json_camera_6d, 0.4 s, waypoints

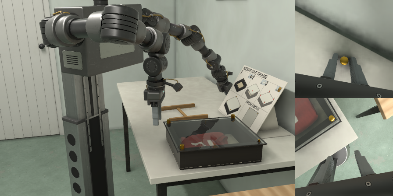R 37 80 1187, 4 95 30, -20 30 -93, 49. L 539 -5 2063, 46 76 45, 43 25 -87, 28. Base. Camera 639, -4 -95 -29
{"right": {"position": [0.037, 0.080, 1.187], "rotation": [0.979, 0.026, -0.204, -0.202, 0.298, -0.933], "gripper": 0.049}, "left": {"position": [0.539, -0.005, 2.063], "rotation": [0.774, -0.597, 0.212, 0.431, 0.252, -0.866], "gripper": 0.028}, "base": [0.000, 0.000, 0.000]}

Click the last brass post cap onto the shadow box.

{"right": {"position": [0.037, 0.080, 1.187], "rotation": [0.979, 0.026, -0.204, -0.202, 0.298, -0.933], "gripper": 0.049}, "left": {"position": [0.539, -0.004, 2.063], "rotation": [0.773, -0.598, 0.211, 0.431, 0.252, -0.867], "gripper": 0.021}, "base": [0.000, 0.000, 0.000]}
